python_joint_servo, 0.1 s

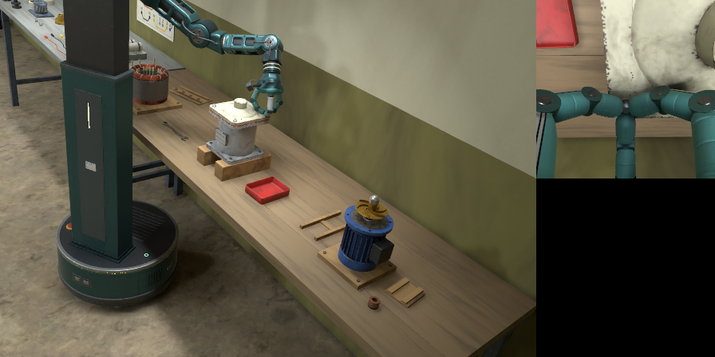R joints 88 56 45 -35 -82 -119, 34 -598 222, 0 1 -100, 87 49 0, 7, tips 0 -12 136, 11 6 136, -9 5 136. Torso joints 728. Base. Camera -1612 -1150 986, 82 25 -51, 37 -92 13
arm.servo_j([1.541, 0.969, 0.792, -0.617, -1.428, -2.068])
arm.gripper.move(0.007)
arm.move_thumb(0.000, -0.012, 0.136)
arm.move_index(0.011, 0.006, 0.136)
arm.move_middle(-0.009, 0.005, 0.136)
torso.move(0.728)
base.move(0.000, 0.000, 0.000)

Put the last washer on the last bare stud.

arm.servo_j([1.542, 0.968, 0.794, -0.617, -1.429, -2.070])
arm.gripper.move(0.010)
arm.move_thumb(0.000, -0.015, 0.136)
arm.move_index(0.012, 0.007, 0.136)
arm.move_middle(-0.010, 0.006, 0.136)
